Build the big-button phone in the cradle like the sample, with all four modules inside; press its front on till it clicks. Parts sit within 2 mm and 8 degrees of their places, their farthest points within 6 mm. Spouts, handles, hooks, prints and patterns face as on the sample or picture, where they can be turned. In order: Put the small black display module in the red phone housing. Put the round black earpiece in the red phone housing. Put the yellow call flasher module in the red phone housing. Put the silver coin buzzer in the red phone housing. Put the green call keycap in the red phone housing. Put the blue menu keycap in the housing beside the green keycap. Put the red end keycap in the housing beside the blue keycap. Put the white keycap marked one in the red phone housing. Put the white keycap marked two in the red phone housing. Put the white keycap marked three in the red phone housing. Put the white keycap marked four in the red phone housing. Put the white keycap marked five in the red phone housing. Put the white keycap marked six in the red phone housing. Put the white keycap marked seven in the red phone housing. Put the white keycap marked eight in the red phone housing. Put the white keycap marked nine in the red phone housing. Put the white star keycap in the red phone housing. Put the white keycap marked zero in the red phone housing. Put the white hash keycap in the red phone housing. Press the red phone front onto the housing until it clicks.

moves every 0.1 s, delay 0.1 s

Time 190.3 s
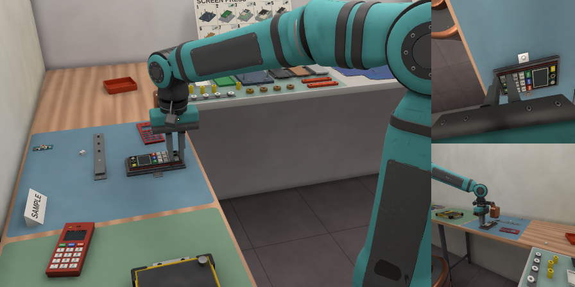C529 R473630466500600500403500474015

R491478501500505500500
R479476504500510500500
R465479507500513500500
R453487509500515500500
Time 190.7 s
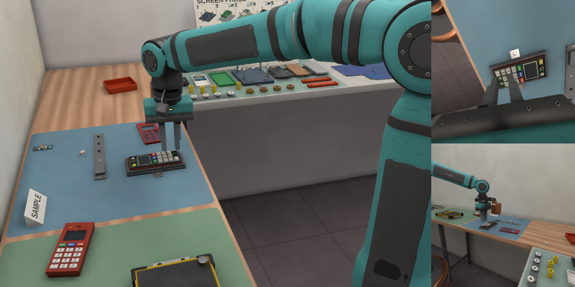C529 R469624467500600500402500482021

R445493511500515500500
R442497512500516500500
R441499512500516500500
R441499512500516500500
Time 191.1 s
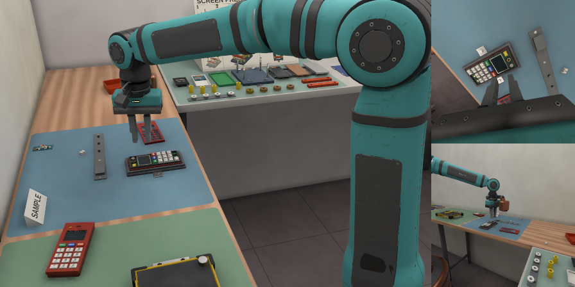C529 R447622472500600500400500504021

R441499511500515501500
R441501512500516501500
R441505511500516501500
R444512511500516500500
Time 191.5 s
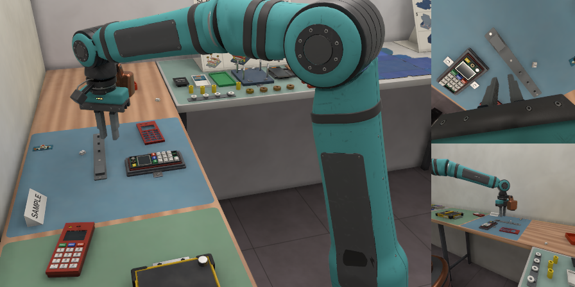C529 R428622476500600500402500520021

R450520510501515500500
R462522507501514500500
R477518504500512501500
R489511501500508501500
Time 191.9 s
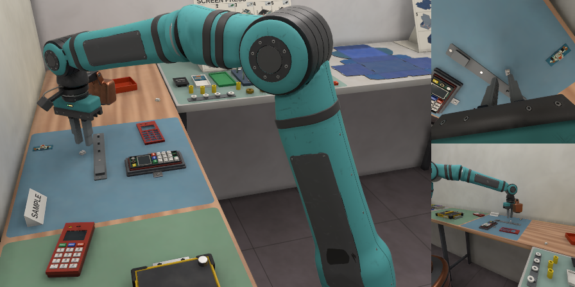C529 R412629480501600500407501538021

hold
hold
hold
hold
R501503500
